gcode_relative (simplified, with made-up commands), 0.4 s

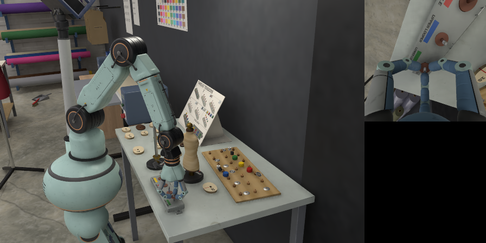R 262 -316 40, -1 0 -100, 100 -1 -1, 18, tips 0 -18 132, 14 8 133, -15 8 132. Base. Camera -77 -1394 782, 32 88 -35, 93 -35 -5

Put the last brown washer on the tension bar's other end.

G91 G1 X0.8 Y0.1 Z-1.7 A0.0 B0.0 C0.0 S3.6
